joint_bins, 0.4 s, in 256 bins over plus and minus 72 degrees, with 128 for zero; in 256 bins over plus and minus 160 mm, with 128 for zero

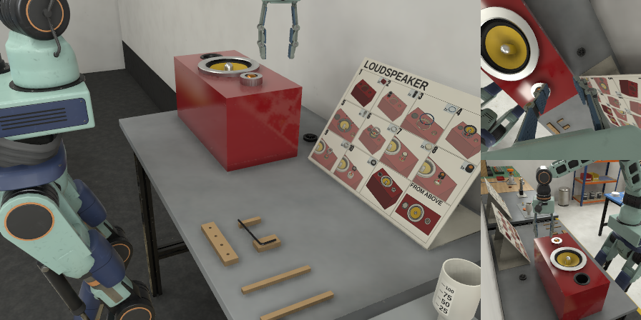R joints -22 38 -35 84 22 65 94, 581 -12 279, 0 -1 -100, 93 -35 0, 60. Torso joints 396. Base. Camera 16 -979 549, 38 80 -47, 90 -43 0

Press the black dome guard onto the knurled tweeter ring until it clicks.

143 152 139 87 128 141 104 111 128 128 128 128
